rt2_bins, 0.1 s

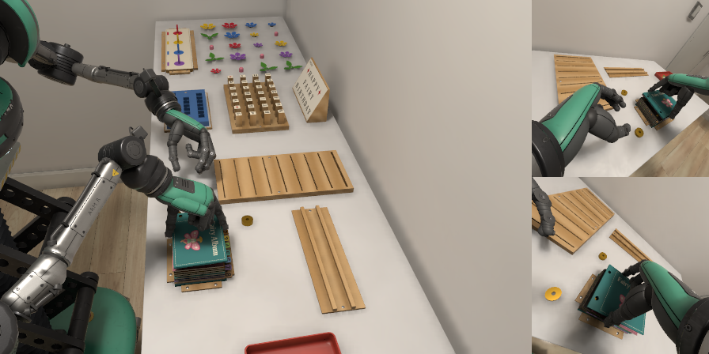R 457 -124 61, 3 -1 -100, 100 6 3, 64, tips 14 -7 124, 15 99 126, 6 45 63, -10 43 56, -22 42 50. L 438 48 81, -12 -81 -57, -99 14 1, 33, tips 15 -23 124, 24 -71 126, 7 -71 125, -10 -40 66, -22 -39 60. Base. Camera 502 -804 719, 10 78 -62, 99 -11 2

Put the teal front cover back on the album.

0 128 129 126 128 128 128 124 128 128 128 128 128 128 128 128 128 128 128 128 128 128 128 128 128 128 128 128 128 166 128 128 128 128 128 128 128 128 128 128 128 128 128 128 128 128 128 128
